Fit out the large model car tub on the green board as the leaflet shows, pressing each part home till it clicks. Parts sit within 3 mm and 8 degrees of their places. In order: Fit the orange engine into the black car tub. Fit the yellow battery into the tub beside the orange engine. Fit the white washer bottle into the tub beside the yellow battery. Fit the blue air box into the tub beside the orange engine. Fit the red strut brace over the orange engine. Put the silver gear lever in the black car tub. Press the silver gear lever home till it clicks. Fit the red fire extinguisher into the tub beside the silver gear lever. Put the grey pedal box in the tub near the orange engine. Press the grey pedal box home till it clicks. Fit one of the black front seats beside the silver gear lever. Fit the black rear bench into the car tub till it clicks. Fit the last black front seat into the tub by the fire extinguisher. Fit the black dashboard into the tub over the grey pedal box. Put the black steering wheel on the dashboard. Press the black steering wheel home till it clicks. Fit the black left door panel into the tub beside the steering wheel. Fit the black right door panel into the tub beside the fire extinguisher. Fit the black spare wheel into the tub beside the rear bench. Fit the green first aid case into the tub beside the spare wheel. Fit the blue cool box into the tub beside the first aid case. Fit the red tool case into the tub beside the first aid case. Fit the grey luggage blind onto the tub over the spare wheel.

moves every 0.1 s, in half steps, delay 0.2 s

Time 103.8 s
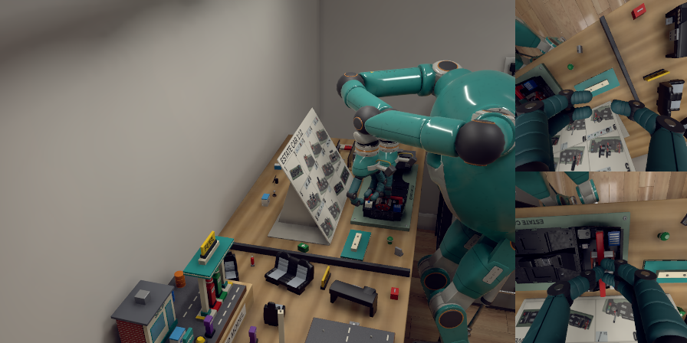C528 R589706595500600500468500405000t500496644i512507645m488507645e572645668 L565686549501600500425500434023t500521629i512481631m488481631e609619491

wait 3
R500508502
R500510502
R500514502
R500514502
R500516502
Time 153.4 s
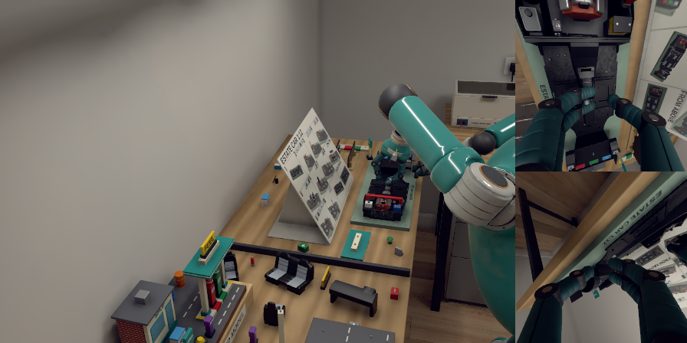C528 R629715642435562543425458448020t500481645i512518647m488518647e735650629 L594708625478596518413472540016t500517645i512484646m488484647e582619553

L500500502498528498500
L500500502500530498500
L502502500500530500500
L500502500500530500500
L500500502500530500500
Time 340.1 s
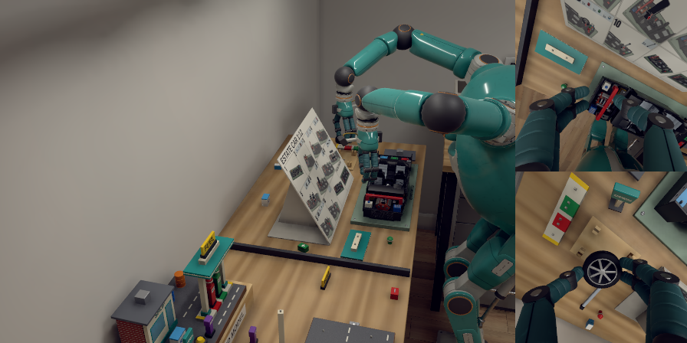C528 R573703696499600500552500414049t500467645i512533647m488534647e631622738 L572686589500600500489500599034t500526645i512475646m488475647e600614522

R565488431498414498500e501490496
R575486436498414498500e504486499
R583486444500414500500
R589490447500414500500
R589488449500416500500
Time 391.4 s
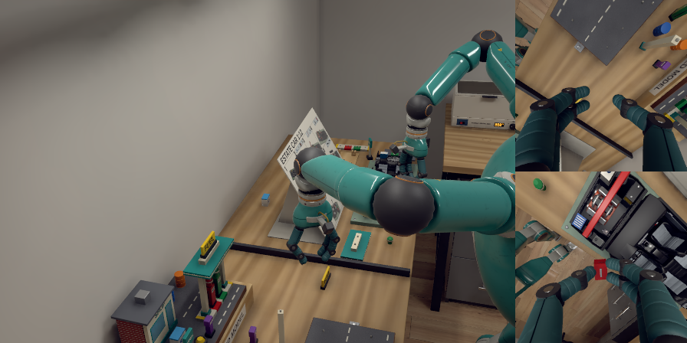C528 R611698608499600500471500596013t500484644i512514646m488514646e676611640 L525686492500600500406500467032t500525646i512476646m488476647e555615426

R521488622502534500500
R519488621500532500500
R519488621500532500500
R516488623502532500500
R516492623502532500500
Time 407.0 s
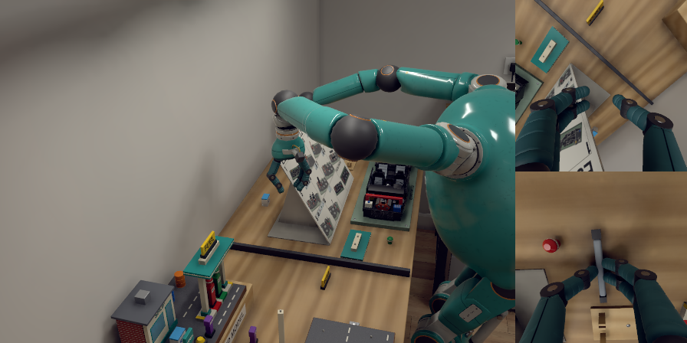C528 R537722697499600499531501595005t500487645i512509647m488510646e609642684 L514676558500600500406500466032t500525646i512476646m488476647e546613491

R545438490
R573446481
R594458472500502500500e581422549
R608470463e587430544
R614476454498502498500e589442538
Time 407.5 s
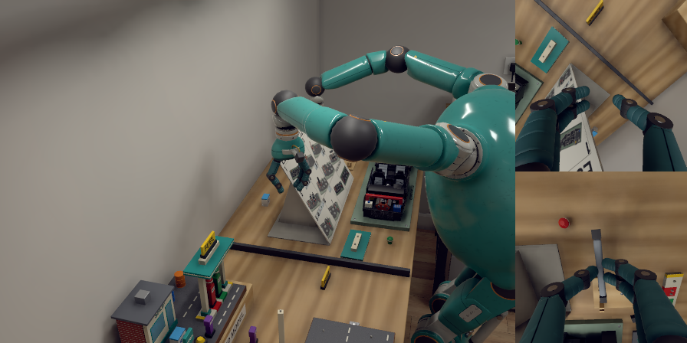C528 R549707694498600500531500595005t500487645i512509647m488510646e623623694 L515676558500600500406500466032t500525646i512476646m488476647e546613491

R613482449496504497500e584454529 Le500502498
R611478449e583458523
R611478449498502498500e580466519
R611476447e581470515
R609478447498502498500e577476510
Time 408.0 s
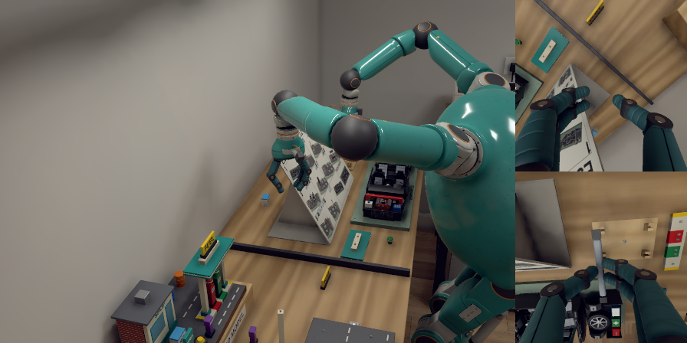C528 R579701681498600500534501594005t500487645i512509647m488510646e647610702 L515676558500600500406500466032t500525646i512476646m488476647e546613491

R603480450
R596484454500502498500
R572506464
R545530478
R520534489498500498500
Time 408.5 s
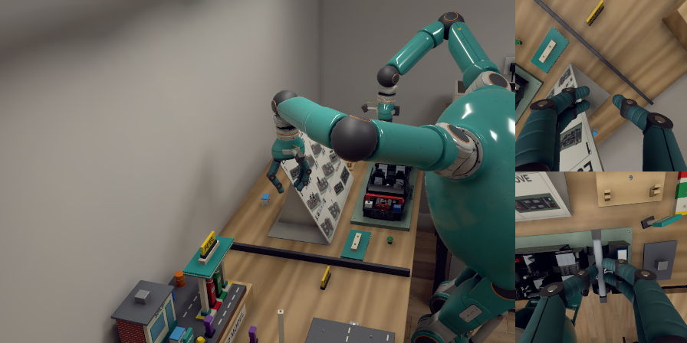C528 R607696667498600500535501593005t500487645i512509647m488510646e665607704 L515676558500600500406500466032t500525646i512476646m488476647e546614491

R507526497
R500516500
R500510500
hold
hold
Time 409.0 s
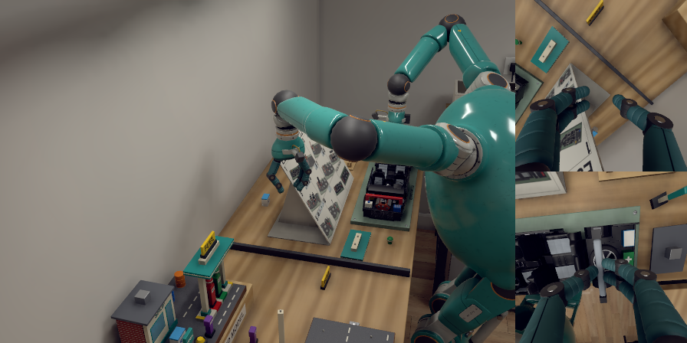C528 R611703665499600499535501593005t500487645i512509647m488510646e664609705 L515676558500600500406500466032t500525646i512476646m488476647e546614491

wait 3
R498512500
R498522500e484502499
R500524500e484502499
R500518500
R500512500
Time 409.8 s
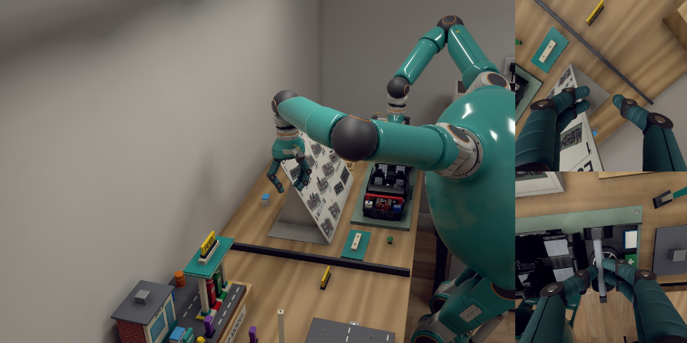C528 R610706665499600499535501594005t500487645i512509647m488510646e661610705 L515676558500600500406500466032t500525646i512476646m488476647e546613491

hold
R500504500
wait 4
R500508500t500522488i500480490m500482491
R500512500t500523488m500481491
R500516500500500500500i500479490
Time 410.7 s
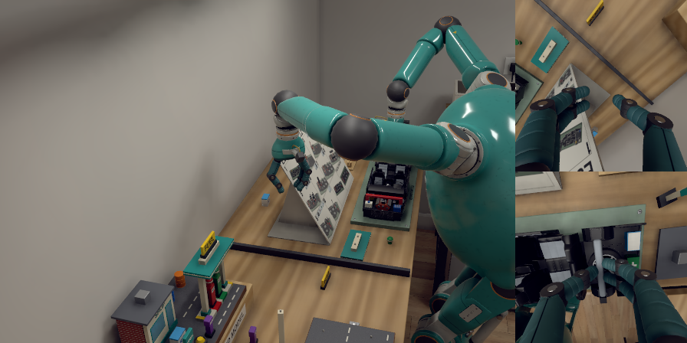C528 R610708665499600499535501594005t500488645i512509646m488510646e660610705 L515676558500600500406500466032t500525646i512476646m488476647e546613491

R500520500
R500518500500500500500t500524487i500480491m500482492
hold
hold
hold
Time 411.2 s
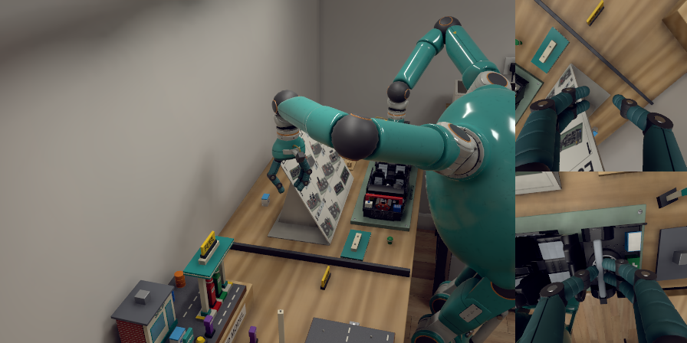C528 R610709665498600500535501594004t500488644i512509646m488510645e660611705 L515676558500600500406500466032t500525646i512476646m488476647e546613491

hold
R500510500
R500502500
R500498500
R500496500
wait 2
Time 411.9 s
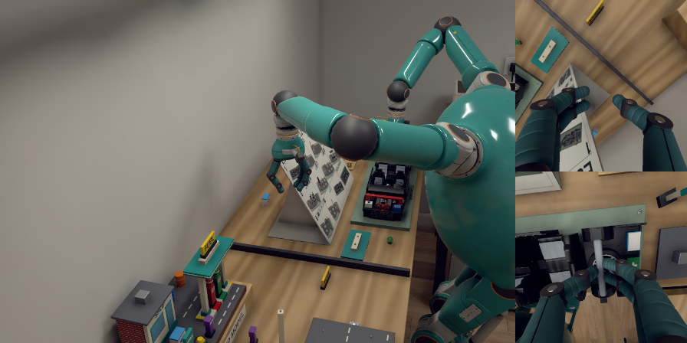C528 R610708665499600500536501593005t500488644i512509647m488510646e661611705 L514676558500600500406500466032t500525646i512476646m488476647e546613491

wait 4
Rt500518491i500484492m500486493
Rt500506497i500494498m500495498
Rt500499500i500501500m500501500
Rt500498500i500502500m500502500
Rt500497500i500503500m500503500
Rt500497500i500504500m500504500
Rm500503500
Rt500499500i500505500m500503500
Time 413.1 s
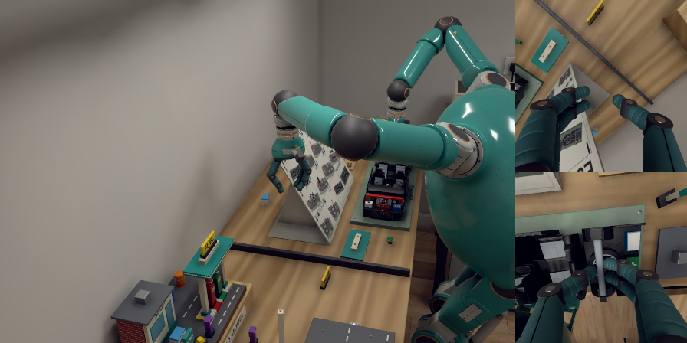C528 R610708665499600500535501594012t500484645i512513647m488514646e661611705 L515676558500600500406500466032t500525646i512476646m488476647e546613491

hold
Rt500499500
Rm500501500
hold
hold
R500482500t500491500i500508499m500509500
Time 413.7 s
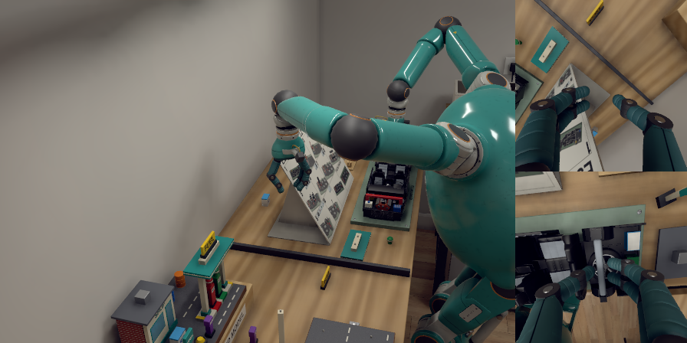C528 R610708665499600500535501593018t500482645i512517647m488517646e661611705 L515676558500600500406500466032t500525646i512476646m488476647e546613491

R500464500t500483500i500517499m500517500
R502444498t500482500i500518499m500519500
R507428497t500487500i500513500
R514412492m500507500e549472489
R521402487e552470485
R526408482
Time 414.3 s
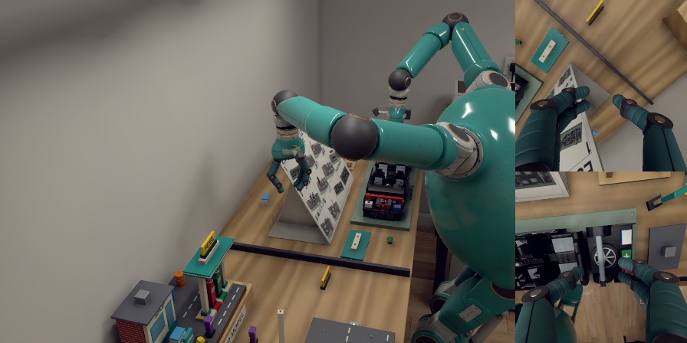C528 R611694664498600500536501593054t500464645i512535646m488535647e670605704 L515676558500600500406500466032t500525646i512476646m488476647e546613491

R526424482i500501500
R521448487e524504500
R514464492
R509478496
R505484495
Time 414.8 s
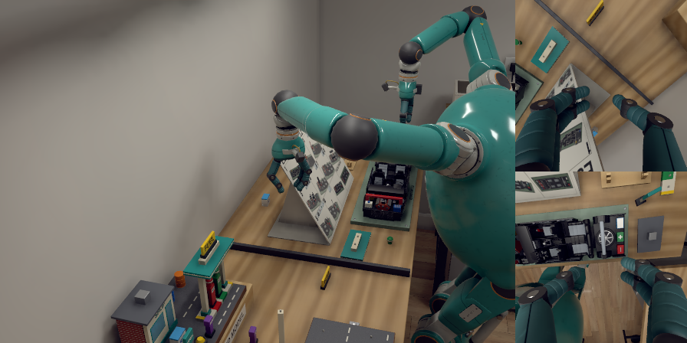C528 R617673660498600499535501594057t500462645i512536646m488536647e680603702 L515676558500600500406500466032t500525646i512476646m488476647e546613491

hold
R500498500
hold
hold
hold
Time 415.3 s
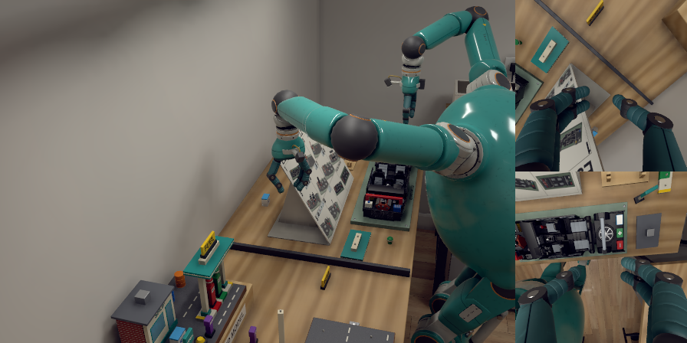C528 R619670659499600499535501594057t500462645i512536646m488536647e681603702 L515676558500600500406500466032t500525646i512476646m488476647e546613491

hold
hold
hold
hold
hold
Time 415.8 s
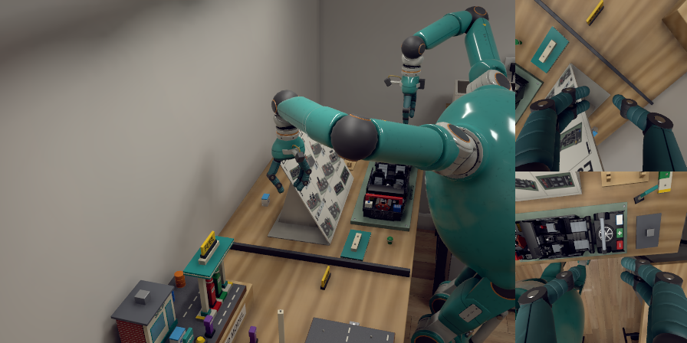C528 R618670660499600499535501594057t500462645i512536646m488536647e681603702 L515676558500600500406500466032t500525646i512476646m488476647e546613491

hold
hold
hold
hold
hold
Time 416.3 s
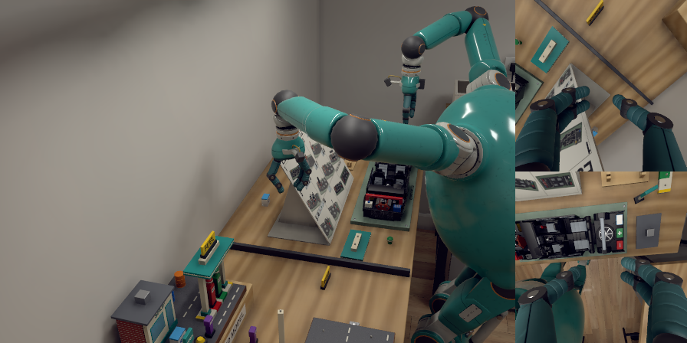C528 R618670660499600499535501594057t500462645i512536646m488536647e681603702 L515676558500600500406500466032t500525646i512476646m488476647e546613491

done
